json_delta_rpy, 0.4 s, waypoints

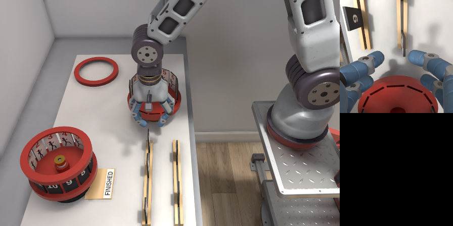R 711 -7 143, 0 0 -100, 100 -2 0, 30, tips 18 -23 147, 18 23 146, -18 41 147, -18 -41 146. Base. Camera 677 619 807, -2 -70 -72, -100 3 0

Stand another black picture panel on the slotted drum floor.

{"arm": {"position": {"x": 14.4, "y": 0.1, "z": -53.4}, "rotation": {"roll": 0.0, "pitch": -0.4, "yaw": 0.6}, "thumb": {"thumb_x": 0.0, "thumb_y": 0.1, "thumb_z": 0.1}, "index": {"index_x": 0.0, "index_y": 0.1, "index_z": -0.1}, "middle": {"middle_x": 0.0, "middle_y": 0.0, "middle_z": -0.1}, "ring": {"ring_x": 0.0, "ring_y": -0.5, "ring_z": 0.2}}, "base": {"forward": 0.0, "left": 0.1, "turn_left": 0.0}}
